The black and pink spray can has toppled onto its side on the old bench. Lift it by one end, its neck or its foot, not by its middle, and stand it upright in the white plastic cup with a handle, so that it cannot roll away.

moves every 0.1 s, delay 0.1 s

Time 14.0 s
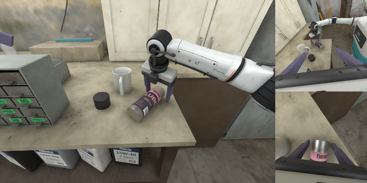C534 R523578360512594533578511439096e576531297 L433511300581551530530509405128e362532232

hold
R500500500500500500460
R500500500500500500460
R500500500500500500490
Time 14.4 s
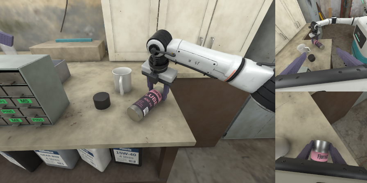C534 R523578360512594533578511439063e576531297 L433511300581551530530509405128e362532232

R499500500500500500490
R499500500500500500490
hold
R500500500
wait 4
R500488499499500499507
R499474498498500498500
R496460496498500498500
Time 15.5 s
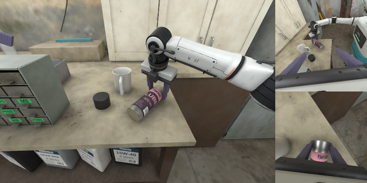C534 R523575359513594532578510439063e575530296 L433511300581551530530509405128e362532232

R494452492498501497500e481464496
R492450489498501496500e479454491
R490451487498500496507e479453486
R489452488499499497500e479457483
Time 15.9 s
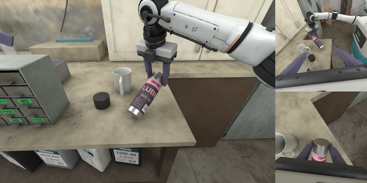C534 R520555355518594529578504438063e567515295 L433511300581551530530509405128e362532232

R488452493501496499500e479462483
R486457502504491500500e485471484
R483462509508487501500
R483468512509486502500
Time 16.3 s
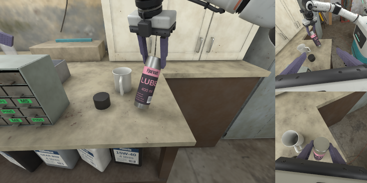C534 R514535354517593534584504446063e558498288 L433511300581551530530509405128e362532232

R483471514510486502500
R484472514510486501500
R484472513510485500500
R483472513510485500500
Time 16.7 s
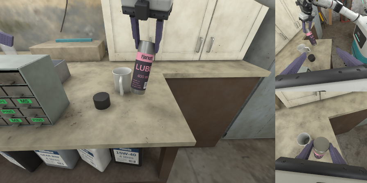C534 R507522360507587550594512467063e557494285 L433511300581551530530509405128e362532232

R483472514511486499500
R483473514512487499500
R483474514512487499500
R483477514511487498500
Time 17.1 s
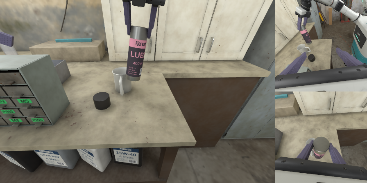C534 R499511367496577564599514490063e556492283 L433511300581551530530509405128e362532232

R480481516512488498500
R477488518513488498500
R475494520513488497500
R474497521512488497500
